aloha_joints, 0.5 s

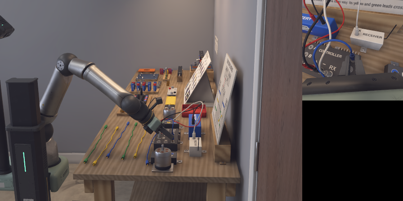R joints 110 24 -8 94 60 44 -87, -126 -621 65, 29 -68 -68, -93 -38 -1, 11. Torso joints 330. Base. Camera -1801 -705 670, 96 9 -26, 9 -100 -2
[1.918, 0.417, -0.143, 1.647, 1.050, 0.769, -1.520, 0.10, 0.330, 0.000, 0.000, 0.000]

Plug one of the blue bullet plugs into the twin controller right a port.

[1.921, 0.437, -0.136, 1.662, 1.067, 0.750, -1.548, 0.00, 0.329, 0.000, 0.000, 0.000]
